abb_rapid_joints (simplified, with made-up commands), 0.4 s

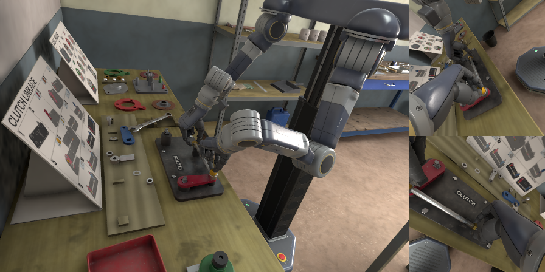R joints 7 32 -57 92 10 -95 53, 437 6 45, -25 1 -97, 97 -1 -25, 6, tips 15 30 125, 16 58 125, 7 43 64, -10 41 57, -22 41 52. L joints 34 28 -27 87 54 -110 -81, 434 184 71, 0 -2 -100, 2 100 -2, 0, tips 15 -41 123, 24 -55 126, 6 -53 122, -10 -41 60, -22 -41 54. Torso joints 660. Base. Camera 743 694 527, -38 -77 -51, -92 36 15
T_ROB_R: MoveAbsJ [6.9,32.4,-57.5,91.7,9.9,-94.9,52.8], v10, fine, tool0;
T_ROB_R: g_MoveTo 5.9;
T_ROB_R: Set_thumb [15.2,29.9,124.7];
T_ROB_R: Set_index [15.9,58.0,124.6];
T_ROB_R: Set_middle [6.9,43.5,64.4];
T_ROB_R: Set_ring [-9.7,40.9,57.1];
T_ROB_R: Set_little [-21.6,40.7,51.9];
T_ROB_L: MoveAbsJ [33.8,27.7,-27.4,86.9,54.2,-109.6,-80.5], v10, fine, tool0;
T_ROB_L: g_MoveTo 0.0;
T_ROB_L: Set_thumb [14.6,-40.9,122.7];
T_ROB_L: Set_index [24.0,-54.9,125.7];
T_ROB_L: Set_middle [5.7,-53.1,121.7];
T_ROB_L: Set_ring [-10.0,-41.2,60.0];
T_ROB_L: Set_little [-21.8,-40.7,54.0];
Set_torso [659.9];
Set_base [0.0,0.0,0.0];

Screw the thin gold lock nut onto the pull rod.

T_ROB_R: MoveAbsJ [0.9,41.3,-48.0,76.3,27.5,-101.4,47.8], v200, fine, tool0;
T_ROB_R: g_MoveTo 0.0;
T_ROB_R: Set_thumb [17.1,52.0,116.8];
T_ROB_R: Set_index [19.0,41.5,117.9];
T_ROB_R: Set_middle [6.9,44.5,62.7];
T_ROB_R: Set_ring [-10.7,42.6,55.6];
T_ROB_R: Set_little [-21.6,41.7,51.0];
T_ROB_L: MoveAbsJ [33.8,27.3,-27.6,85.8,53.7,-108.8,-81.4], v20, fine, tool0;
T_ROB_L: g_MoveTo 0.3;
T_ROB_L: Set_thumb [16.1,-43.8,122.4];
T_ROB_L: Set_index [23.1,-51.0,124.3];
T_ROB_L: Set_middle [6.1,-56.2,124.6];
T_ROB_L: Set_ring [-10.1,-41.2,60.2];
T_ROB_L: Set_little [-21.4,-40.8,54.0];
Set_base [-0.1,0.1,0.0];
